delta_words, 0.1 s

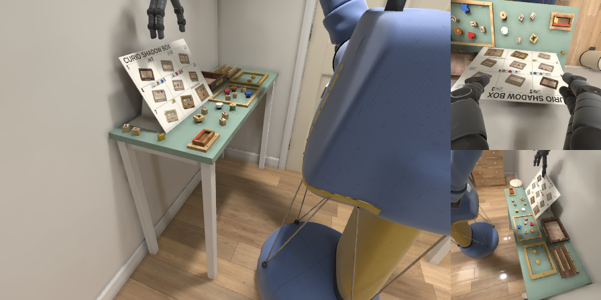R -199 121 960, 0 100 0, -37 0 -93, 144, tips 0 -84 177, 15 82 179, -15 82 179. Base. Camera 1258, 0 56 83, 100 -1 0

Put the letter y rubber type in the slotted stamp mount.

R right 12 down 12 away 10 cw 1 close 15t500509499i500490499m500490499 B500500500
